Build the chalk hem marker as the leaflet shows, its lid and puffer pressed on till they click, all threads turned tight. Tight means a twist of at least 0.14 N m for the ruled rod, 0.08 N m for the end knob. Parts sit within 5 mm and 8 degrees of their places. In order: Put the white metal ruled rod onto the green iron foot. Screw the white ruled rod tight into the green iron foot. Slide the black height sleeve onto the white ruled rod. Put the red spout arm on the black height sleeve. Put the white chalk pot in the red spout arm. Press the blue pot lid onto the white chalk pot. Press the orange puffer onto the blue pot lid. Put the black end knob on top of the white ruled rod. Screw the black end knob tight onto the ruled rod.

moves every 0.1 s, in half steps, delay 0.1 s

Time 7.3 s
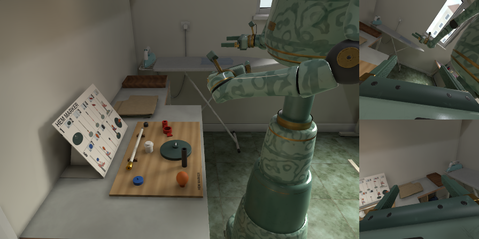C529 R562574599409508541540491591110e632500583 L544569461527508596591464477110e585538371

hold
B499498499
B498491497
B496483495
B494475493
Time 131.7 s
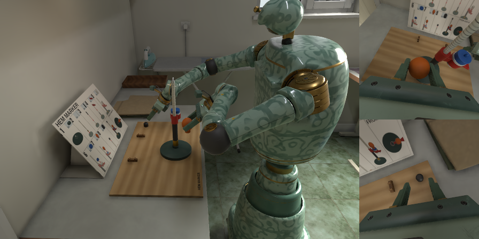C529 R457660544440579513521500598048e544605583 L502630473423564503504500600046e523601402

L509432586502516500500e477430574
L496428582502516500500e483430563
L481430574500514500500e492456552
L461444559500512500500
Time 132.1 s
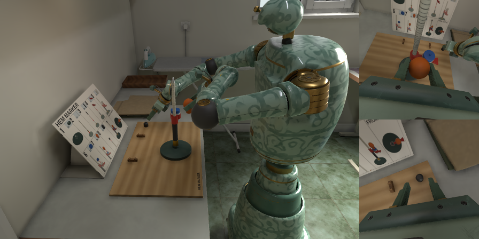C529 R457660544440579513521500598048e544604583 L504617491424564512515500599046e518588417

L441466539502510500500
L438498520502508502500
L446524504502506502500
L467532499500504502500
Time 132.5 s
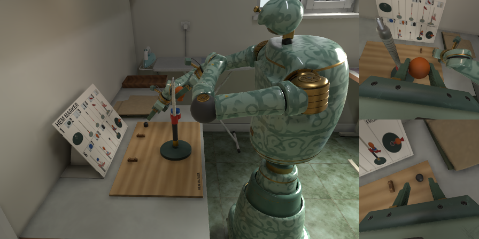C529 R457660544440579513521500598048e544605583 L494609500426565517522501597046e518589422

L488526498
L498516498
L499508496
hold
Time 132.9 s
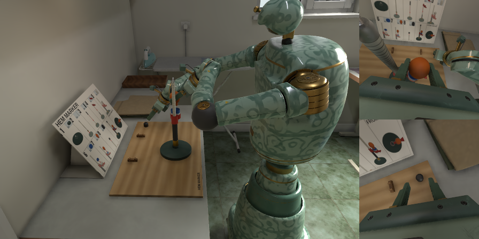C529 R457660544440579513521500598048e544605583 L490615501426565518524501597046e519594420

L500500498
hold
hold
L502500500
L502502500
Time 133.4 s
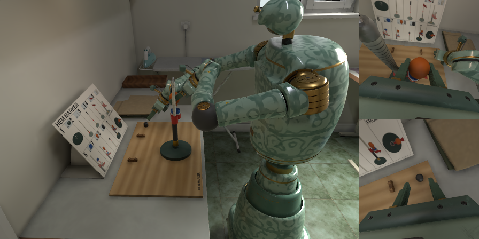C529 R457660544440579513521500598048e544605583 L489615500426565518524501597046e519594420

L504506499
L504508499
L502508500
L500508500
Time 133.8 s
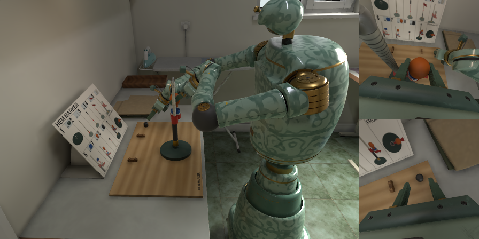C529 R457660544440579513521500598048e544605583 L490616500426565518524501597046e519595420

L500506498
L502506498
L502506500
L502508500
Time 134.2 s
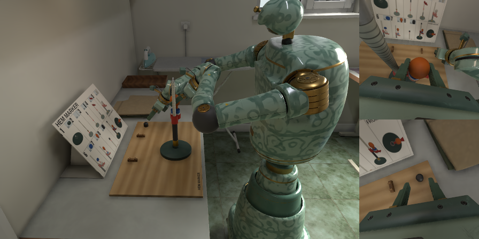C529 R457660544440579513521500598048e544605583 L490618500426565518524501597046e520596419

L500508500
L500508500
L502508500
hold
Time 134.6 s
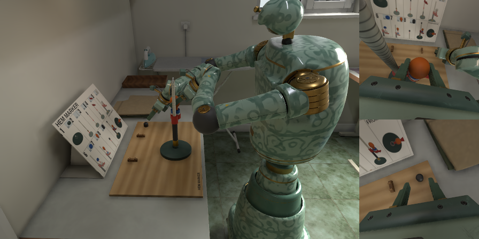C529 R457660544440579513521500598048e544604583 L490619500425564518524501597046e520596419

L500498500
L500498500
hold
hold
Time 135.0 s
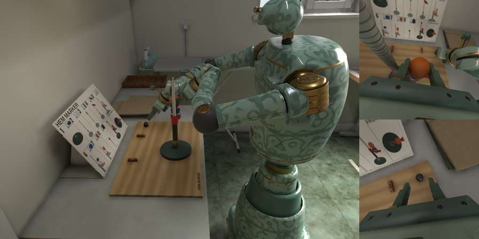C529 R457660544440579513521500598048e544605583 L490619500426565518524501597046e520596419

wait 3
L502502500
L502504500
L502506500
L502510500
L502512500
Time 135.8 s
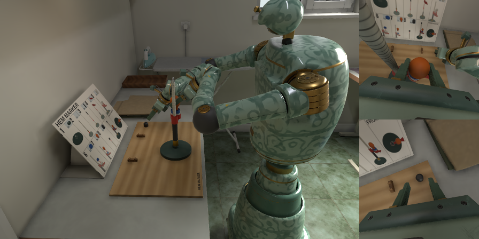C529 R457660544440579513521500598048e544604583 L490620500425564518524501597046e520597419

L500514500
L500518500
L500520500
L500522500
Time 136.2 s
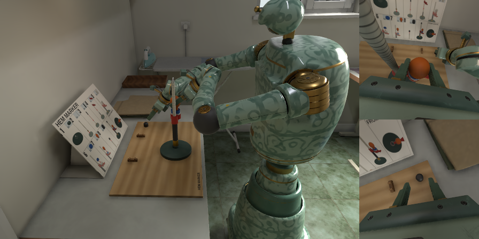C529 R457660544440579513521500598048e544604583 L490620500425563518524501597046e520597419

L500526500
L500528500
L498500500500500500500
L498500500501500496500
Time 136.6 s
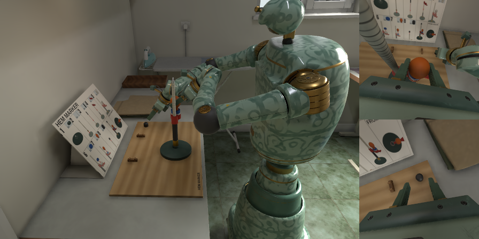C529 R457660544440579513521500598048e544605583 L490620500424563518524502597046e520597420

L498502500
hold
L502502500500500500500
hold
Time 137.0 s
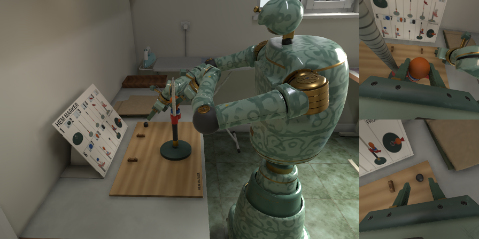C529 R457660544440579513521500598048e544605583 L490620500425564518524501597046e520597420

L500500500500500500500
hold
hold
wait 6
L500500500500500500511
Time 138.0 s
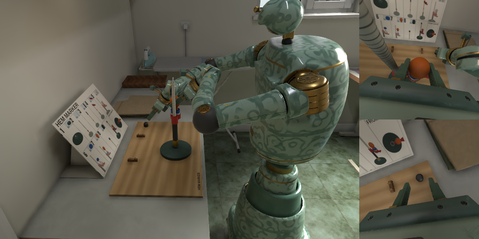C529 R457660544440579513521500598048e544604583 L490620500425564518524502597046e520597420

hold
hold
L502498500
hold
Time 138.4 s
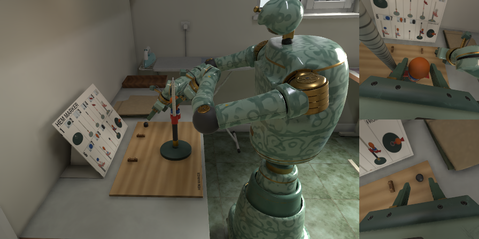C529 R457660544440579513521500598048e544605583 L489620500425564518524502597057e520597420

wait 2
L510492498
L521482495
L537468490500502500500
L548460482500504500500
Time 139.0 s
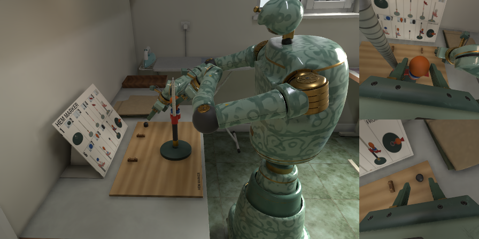C529 R457660544440579513521500598048e544605583 L492618500425564518524501597057e520596420

L551460464500512498500
L544468443499520494500
L525480425496528490500e513508399
L504496418496532490500
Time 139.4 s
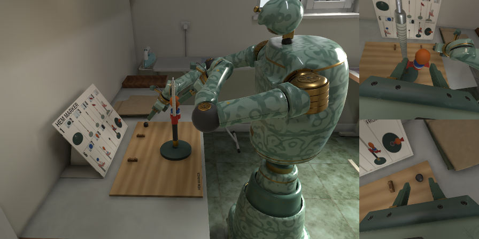C529 R457660544440579513521500598048e544604583 L501610493428565524532501595057e519591412

L482508412497534492500
L466516412497530496500
L454520412500520500500
L447522417503510504500
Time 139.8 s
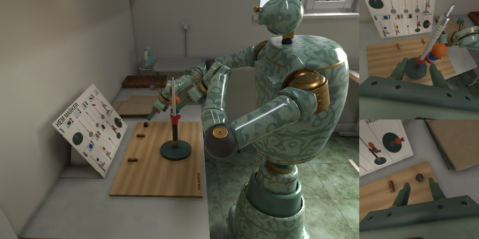C529 R457660544440579513521500598048e544604583 L498612475439570538553501585057e528598386

L441524418505502507500
L441524420505496509500
L449522429505496507500
L460518439503498506500
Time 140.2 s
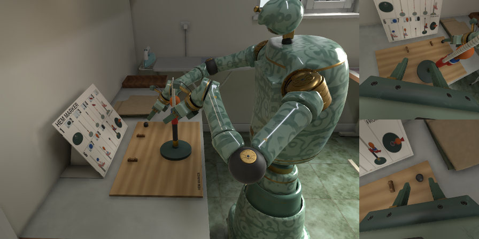C529 R457660544440579513521500598048e544604583 L486617458438566542556500583057e542603369

L475510457
L488506474
L494502487
hold
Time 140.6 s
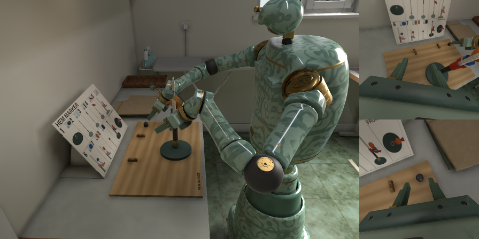C529 R457660544440579513521500598048e544604583 L480620448436564542555501583057e548602362

hold
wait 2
R496508501
R490518502
R483534505500502500500
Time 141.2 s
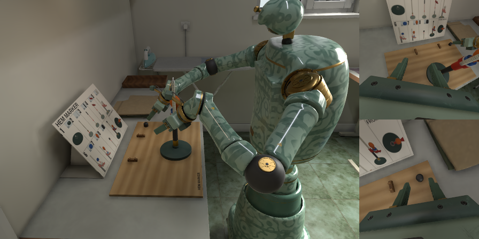C529 R457661544440579513521500598048e544605583 L480620447436564542555501584057e548602362

R475546508
R473546506
R475538506
R481524505
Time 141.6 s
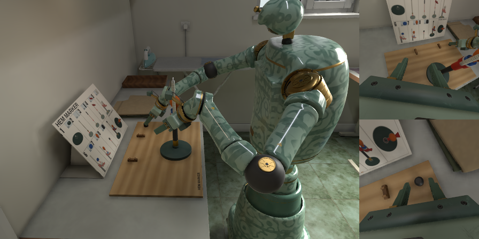C529 R452669545441579514522500597048e542608577 L480620447436564542555501584057e548602362

R488516502
R494508501
hold
hold
